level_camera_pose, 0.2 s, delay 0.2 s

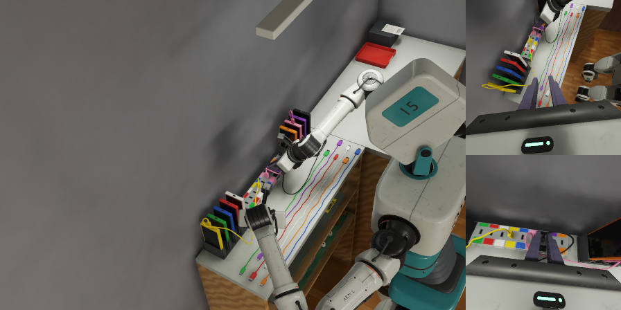R -17 1479 1320, -53 77 36, 56 0 83, 16. L -39 1314 958, 4 83 56, 99 3 -11, 28. Base. Camera 1544, -8 72 69, 99 11 0
R496870580447577536556500583016 L490828490504583556599503489028 B500500500

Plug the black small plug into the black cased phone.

R497869580447577536556500583022 L491828490503583556599503490028
